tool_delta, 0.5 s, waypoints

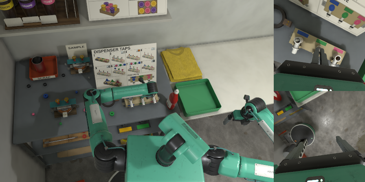R 674 1113 504, 0 100 0, 100 0 0, 110. L 177 1354 801, -15 94 30, 88 -2 48, 5. Base. Camera 1453, 8 85 52, 100 -10 0

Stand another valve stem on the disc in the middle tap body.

R500500500500500500500 L496500512500500500495 B500500500
